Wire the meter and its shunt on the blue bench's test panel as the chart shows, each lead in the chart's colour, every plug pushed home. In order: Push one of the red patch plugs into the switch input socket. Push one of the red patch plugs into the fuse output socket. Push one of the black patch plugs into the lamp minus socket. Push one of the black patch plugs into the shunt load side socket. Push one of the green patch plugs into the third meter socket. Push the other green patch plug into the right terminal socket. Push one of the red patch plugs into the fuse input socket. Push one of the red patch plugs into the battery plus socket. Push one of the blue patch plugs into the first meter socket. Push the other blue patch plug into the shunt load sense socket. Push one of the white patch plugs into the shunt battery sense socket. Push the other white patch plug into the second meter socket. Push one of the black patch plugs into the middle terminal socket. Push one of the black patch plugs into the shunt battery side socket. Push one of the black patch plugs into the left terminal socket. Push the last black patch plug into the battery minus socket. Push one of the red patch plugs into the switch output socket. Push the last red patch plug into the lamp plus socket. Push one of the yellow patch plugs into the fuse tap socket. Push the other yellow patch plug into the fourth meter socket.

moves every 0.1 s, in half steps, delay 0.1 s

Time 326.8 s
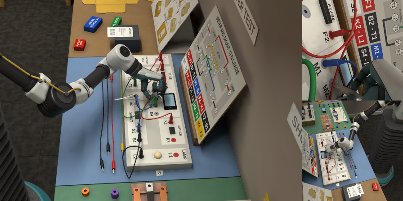C544 R519767528526582449593492535000t517536606i519556608m507545562r490544556l478542551e436722479

hold
hold
hold
R497498499
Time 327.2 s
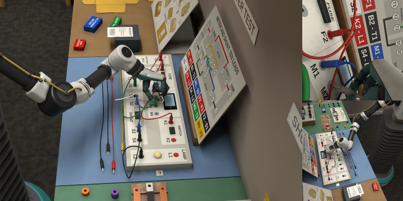C544 R520768528526582449593492535000t517536606i519556608m507545562r490544556l478542551e436722480

hold
hold
hold
hold
